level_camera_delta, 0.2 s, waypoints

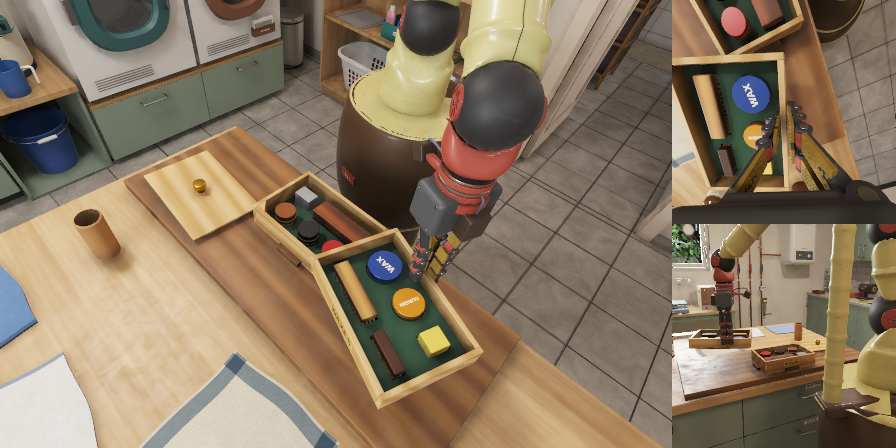R 168 469 324, -1 100 0, 91 0 41, 8. Camera 1505, 6 76 65, 100 -8 0

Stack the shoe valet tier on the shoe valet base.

R503498503499519501493
